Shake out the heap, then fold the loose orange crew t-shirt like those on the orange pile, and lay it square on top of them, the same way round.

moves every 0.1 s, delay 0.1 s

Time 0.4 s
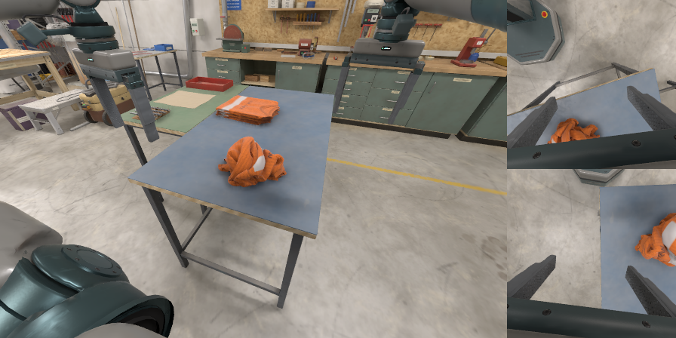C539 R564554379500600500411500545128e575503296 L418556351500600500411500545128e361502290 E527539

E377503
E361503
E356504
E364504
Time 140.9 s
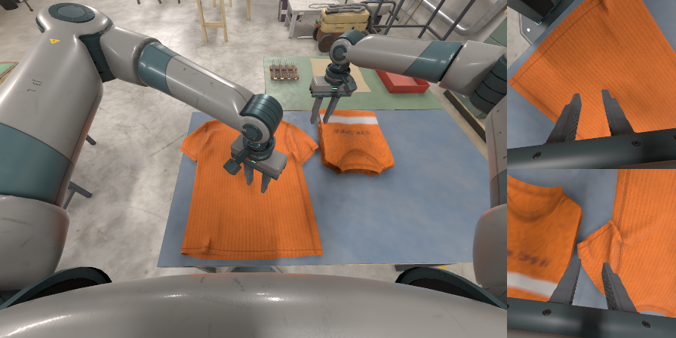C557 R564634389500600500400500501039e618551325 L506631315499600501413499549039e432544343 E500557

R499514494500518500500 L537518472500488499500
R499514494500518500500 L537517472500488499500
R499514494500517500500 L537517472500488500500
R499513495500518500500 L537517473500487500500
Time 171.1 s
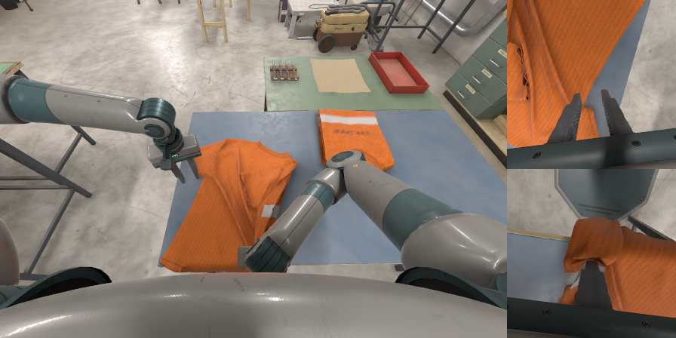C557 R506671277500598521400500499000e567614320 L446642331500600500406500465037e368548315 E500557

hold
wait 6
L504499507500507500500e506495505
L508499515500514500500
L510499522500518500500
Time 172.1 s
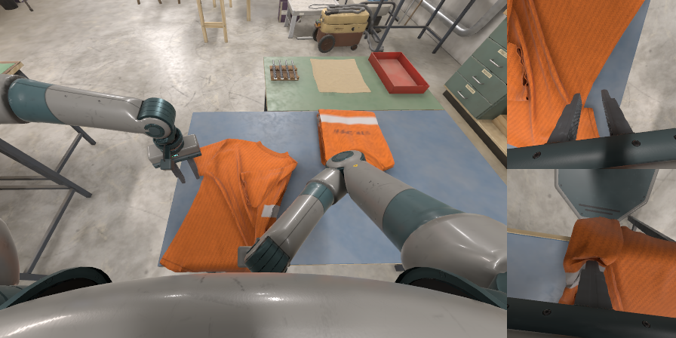C557 R506671277500598521400500499000e567614320 L447642333500600500405500470037e369547317 E500557

L511500523500519500500
L511500523501519500500
L510499523501520500500
L510499523501520500500
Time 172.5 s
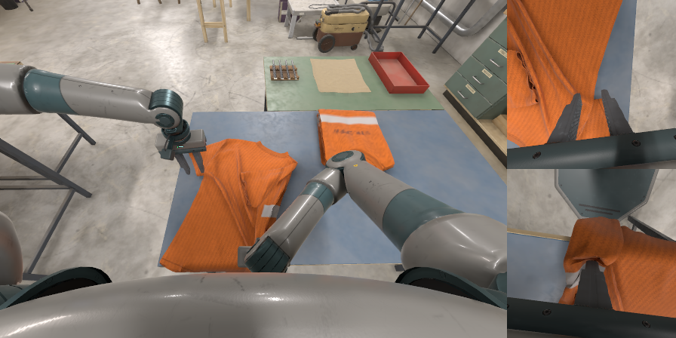C557 R506671277500598521400500499000e567614320 L450643341500600500400500493037e374547320 E500557

L510499523501519500500
L511499523500519501500
L511499523500519501500e516496512
L511499523500520500500e518498512
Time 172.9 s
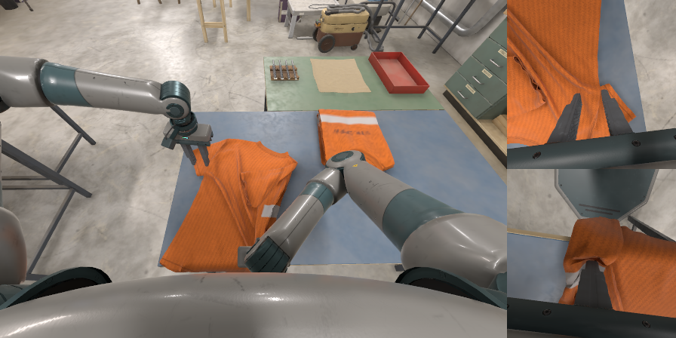C557 R506671277500598521400500499000e567614320 L454643350500600500402500517037e379546325 E500557

L510500522501520500500e515499510
L510500522501520500500e516502510
L510499522501519500500e516500510
L511499523500519500500
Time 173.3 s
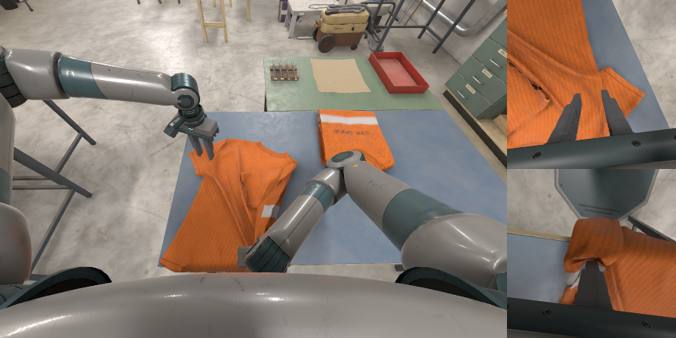C557 R506671277500598521400500499000e567614320 L457643358500600500409500541037e385545328 E500557

L511499523500519500500
L511500523501519500500
L510499523501519500500
L510499523501520500500
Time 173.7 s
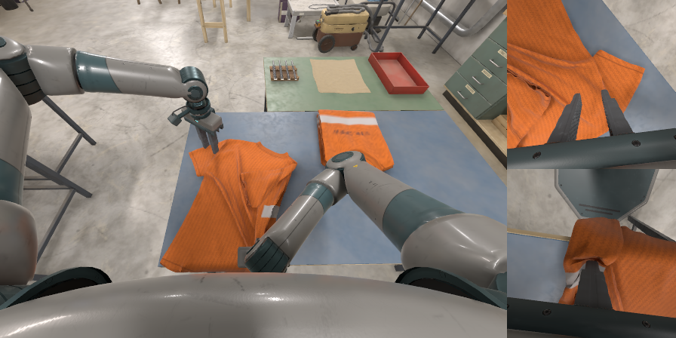C557 R506672277500598521400500499000e567614320 L461644367500600500421500562037e390547331 E500557

L510500522500520500500
L510504522501519500500
L511508522501519500500
L510510522501519500500
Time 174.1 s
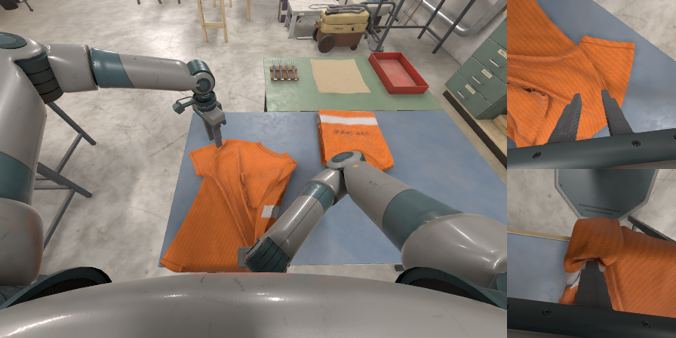C557 R506672277500598521400500499000e567614320 L464645375500600500438500579037e396549334 E500557

L511510522501519500500
L510511522501519500500
R500500499 L511511522501519500500e524510509
L510510522501519500500
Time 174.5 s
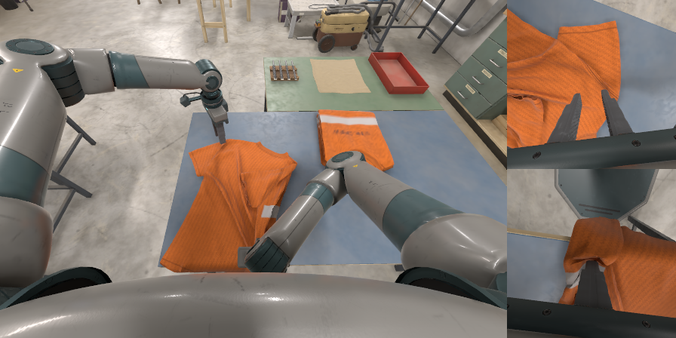C557 R506672277500598521400500499000e567614320 L468649383500600500459500591037e404553337 E500557

L510510522501519501500
L510510521500519501500
L510511521500519500500
L510511522501519500500
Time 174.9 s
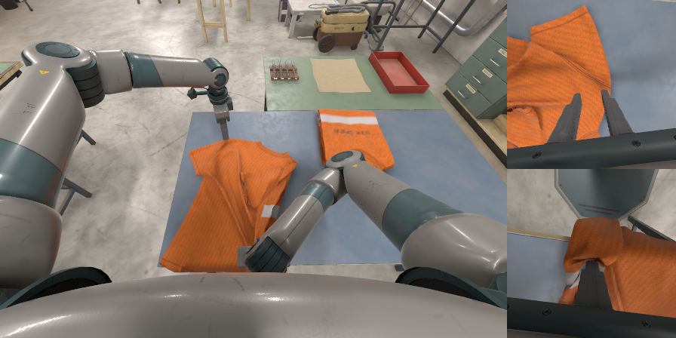C557 R506671277500598521400500499000e567614320 L471652391500600499482501598037e412556339 E500557

L510511522501519500500
L510511522501519500500
L510510521501518500500
L507507513501512500500
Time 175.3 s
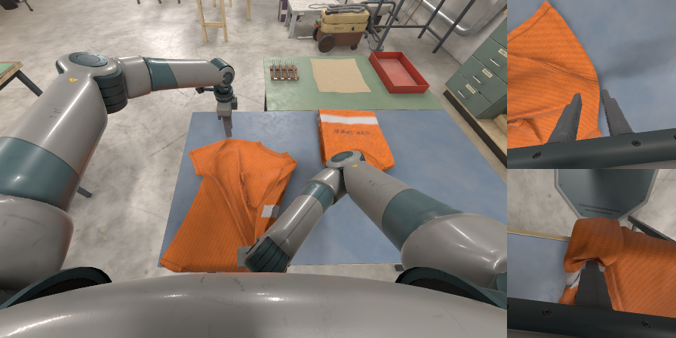C557 R506671277500598521400500499000e567614320 L475656400500600499506501600037e421562341 E500557

L503502506501506500500
hold
L500499499
hold
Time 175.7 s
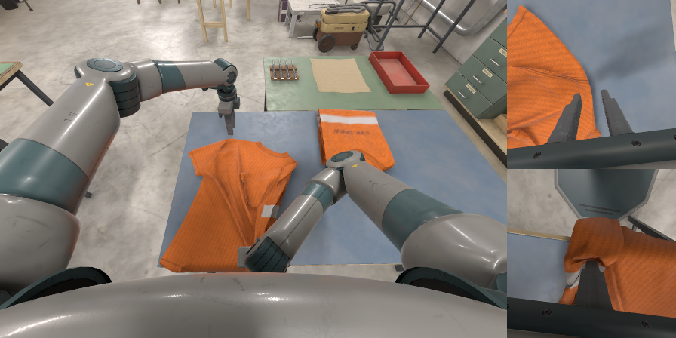C557 R506671277500598521400500499000e567614320 L476658402500600500514500599037e423563341 E500557

L500500498
L499507497
L498515495e503508499
L497521493
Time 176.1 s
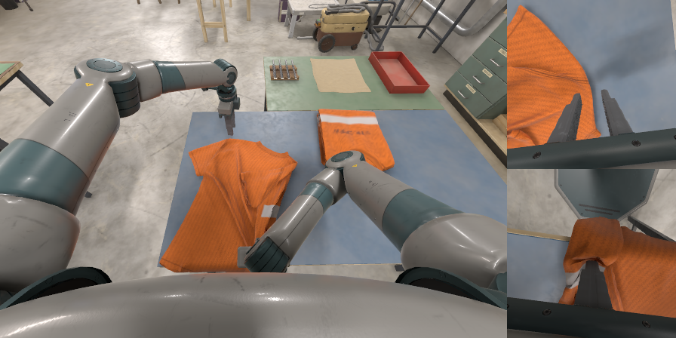C557 R506671277500598521400500499000e567614320 L476659402500600500514500599037e423564341 E500557

L497521493
L497521492
L497521493
L498517494
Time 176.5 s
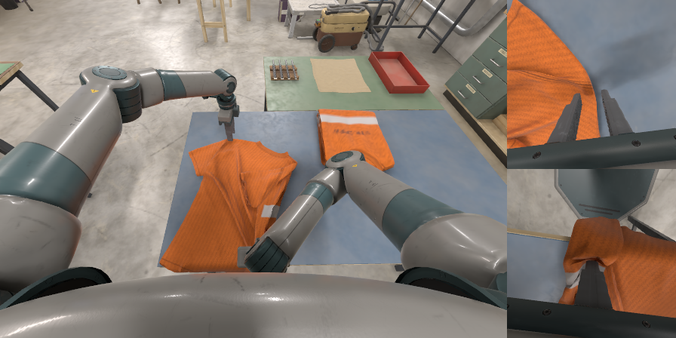C557 R506671277500598521400500499000e567614320 L475668400500600500514500599037e423568340 E500557

L499511497
L500506498
L500506499
L500506499
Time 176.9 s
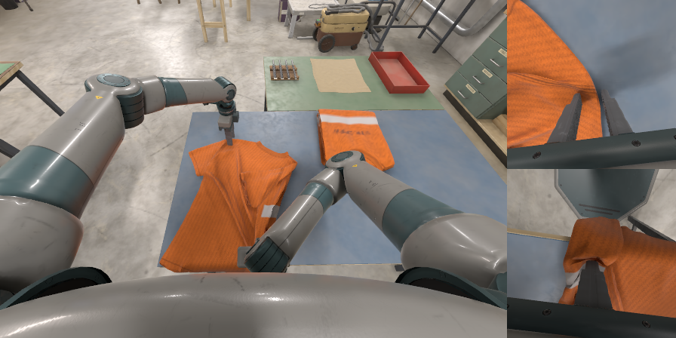C557 R506671277500598521400500499000e567614320 L474672399500600500514500599037e423571339 E500557

L500505499
L501503499
L500502498500500500495
hold
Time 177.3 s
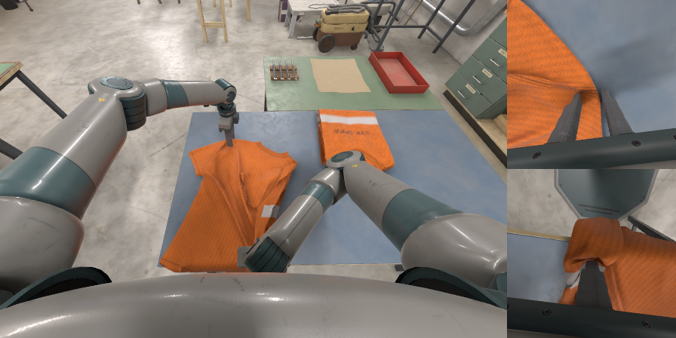C557 R506671277500598521400500499000e567614320 L474674399500600500514500599037e424572340 E500557

L500502497500500500490
L500501496
L500501496501500500494
L500501495
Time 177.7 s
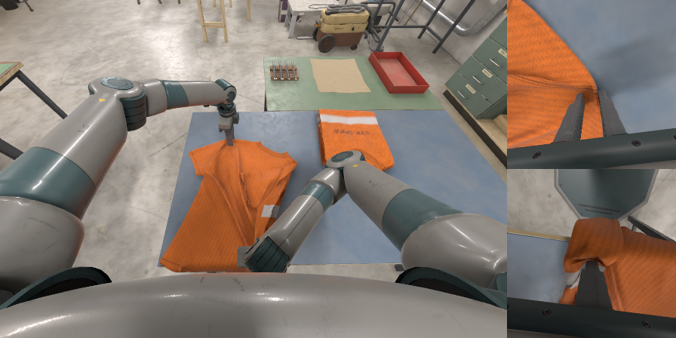C557 R506671277500598521400500499000e567614320 L474674399500600500514500599021e423572339 E500557

L499502496501500500495
L499502495
L499502495500500500495
L499502495
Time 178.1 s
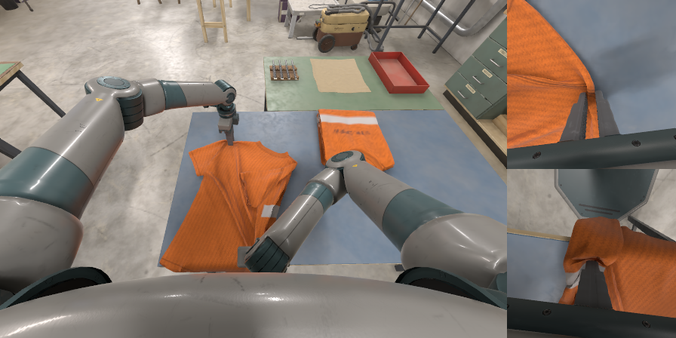C557 R506671277500598521400500499000e567614320 L474674398500600501514499599012e422571339 E500557

L499502495500500500496
hold
L500502495500500501495
L500502495
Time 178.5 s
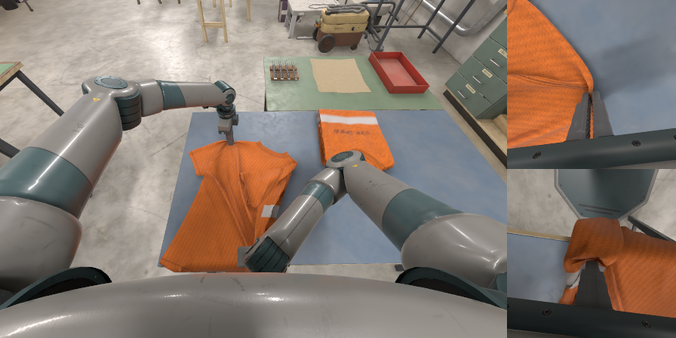C557 R506671277500598521400500499000e567614320 L474674397500600501513499599003e421571339 E500557

L500502495
L500502495499500500500
hold
hold
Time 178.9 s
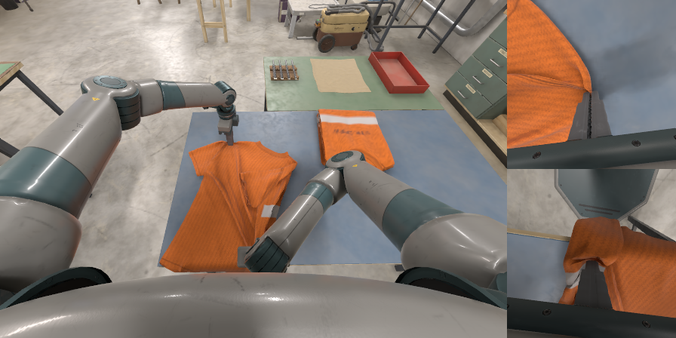C557 R506671277500598521400500499000e567614320 L474674396500600501513499599003e421571339 E500557

hold
hold
R501496500498500500517e504490507
R502492502496500500509e506483512
R502489503495500500500e509481513
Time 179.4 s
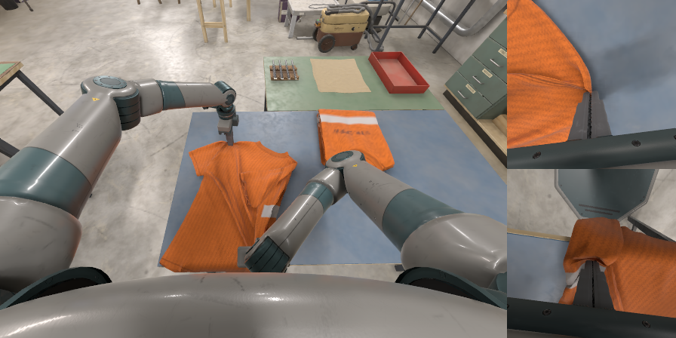C557 R506671277500598520400500499017e567612322 L474674396500600500513500599003e421571339 E500557

R502489503494500500495e512483511
R502489503494500500500
R503489505494500500507
R506486511494500500500
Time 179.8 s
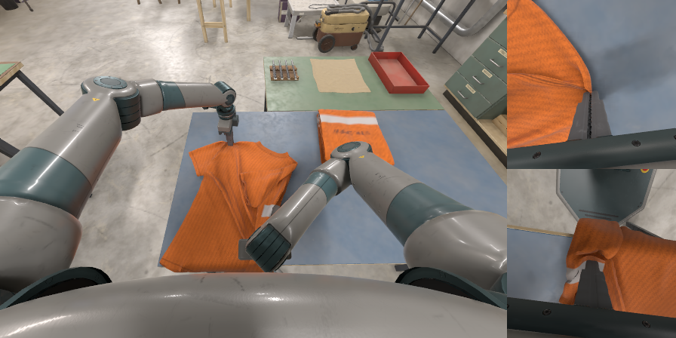C557 R507667279500599513400500499000e571607325 L474674396500600500513500599003e421571339 E500557

R509482519494500500505
R512479525494500500500
R513479527495500500505
R513479527495500500500
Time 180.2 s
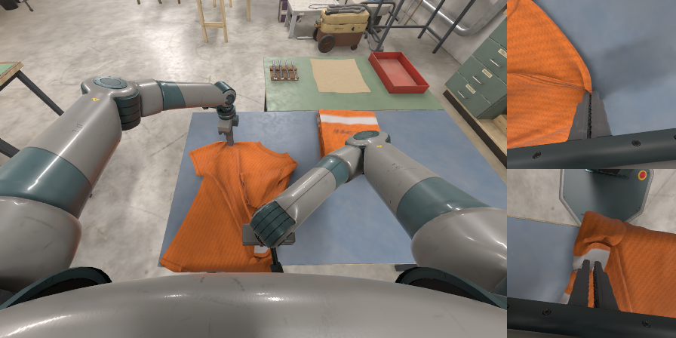C557 R510661285500600506400500499013e582597329 L474674396500600500513500599003e421571339 E500557

R513480528495499500505
R514483534496495500500e537463505
R516488541498491500505e538462503
R518492545500488500500
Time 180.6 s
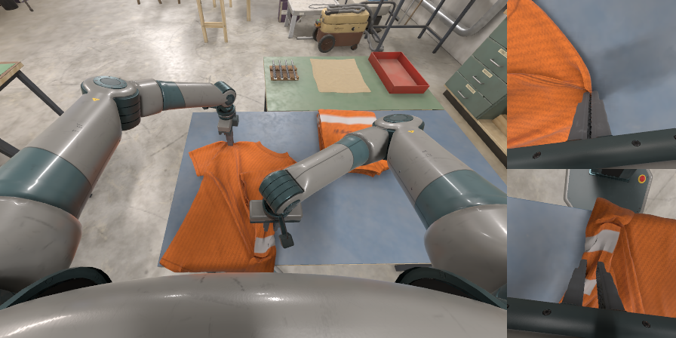C557 R515654297500600500400500496023e594585330 L474674396500600500513500599003e420571339 E500557

R518493546500486500505
R518493546500486500500
R518493546500486500505
R518494545501486500500
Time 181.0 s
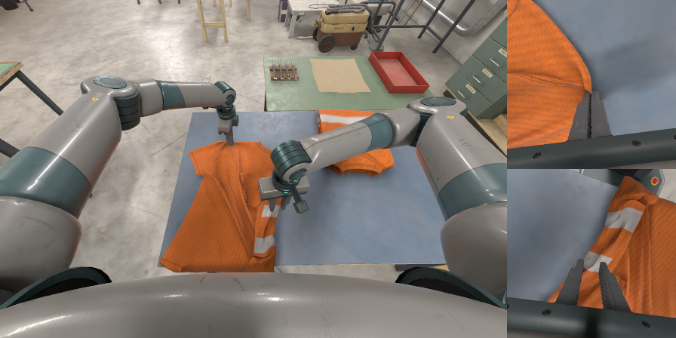C557 R521652313500600499402500479033e605574329 L474674396500600500513500599003e420571339 E500557

R518494546501486500505
R518494546501486500500e516478496
R518493546501486500505
R518493546501486500500
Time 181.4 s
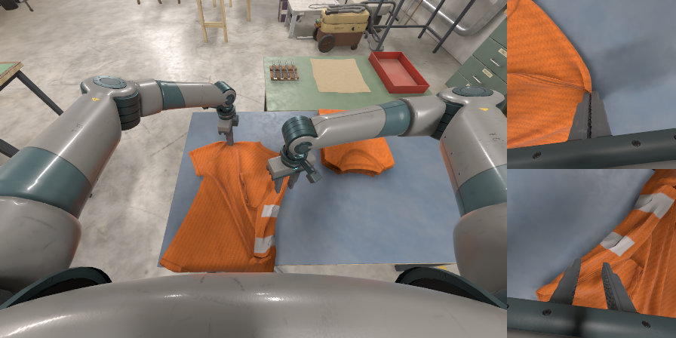C557 R528650330500600500407500462043e612566327 L474674396500600500513500599003e420571339 E500557

R517494545500486500500
R516499542500485500500
R514504538501484500500
R513508535501483500500
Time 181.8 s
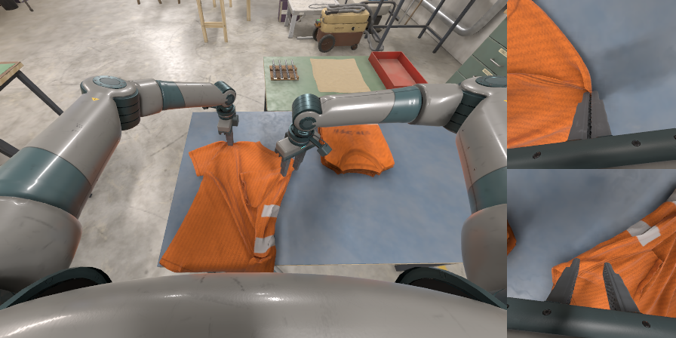C557 R534649346499600499416499446043e615563326 L474674396500600500513500599003e420571339 E500557

R512509534501483500500
R512510534501483500500
R512510534501482500500
R512510534501482499500e493500504
